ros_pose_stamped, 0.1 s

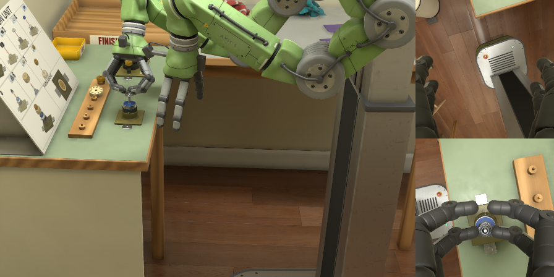R 483 -98 78, 10 48 -87, 98 -21 0, 9, tips 18 -14 129, 18 11 129, -18 16 131, -18 -16 131. L 344 118 147, 4 -8 -100, -34 -94 6, 126, tips 18 74 147, 18 -74 147, -18 -74 147, -18 74 147. Base. Camera 329 1454 795, -3 -88 -48, -100 2 2
right_pose: {position: {x: 0.4834, y: -0.0979, z: 0.0785}, orientation: {x: -0.752, y: -0.609, z: -0.195, w: 0.161}}
right_gripper: {position: 0.0093}
right_thumb: {thumb_x: 0.0184, thumb_y: -0.0143, thumb_z: 0.1289}
right_index: {index_x: 0.0184, index_y: 0.0111, index_z: 0.1286}
right_middle: {middle_x: -0.0184, middle_y: 0.0155, middle_z: 0.1307}
right_ring: {ring_x: -0.0184, ring_y: -0.0157, ring_z: 0.1308}
left_pose: {position: {x: 0.3438, y: 0.1182, z: 0.1471}, orientation: {x: 0.984, y: -0.173, z: 0.025, w: 0.037}}
left_gripper: {position: 0.1261}
left_thumb: {thumb_x: 0.0184, thumb_y: 0.0740, thumb_z: 0.1466}
left_index: {index_x: 0.0184, index_y: -0.0741, index_z: 0.1465}
left_middle: {middle_x: -0.0184, middle_y: -0.0741, middle_z: 0.1465}
left_ring: {ring_x: -0.0184, ring_y: 0.0741, ring_z: 0.1465}
base: {forward: 0.0000, left: 0.0000, turn_left: 0.000}

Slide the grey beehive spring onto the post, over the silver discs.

right_pose: {position: {x: 0.4834, y: -0.0986, z: 0.0698}, orientation: {x: -0.752, y: -0.609, z: -0.195, w: 0.160}}
right_thumb: {thumb_x: 0.0185, thumb_y: -0.0151, thumb_z: 0.1293}
right_index: {index_x: 0.0184, index_y: 0.0109, index_z: 0.1285}
right_middle: {middle_x: -0.0184, middle_y: 0.0105, middle_z: 0.1280}
right_ring: {ring_x: -0.0184, ring_y: -0.0107, ring_z: 0.1282}
left_pose: {position: {x: 0.3436, y: 0.1181, z: 0.1472}, orientation: {x: 0.984, y: -0.173, z: 0.025, w: 0.037}}
base: {forward: -0.0001, left: 0.0001, turn_left: 0.000}
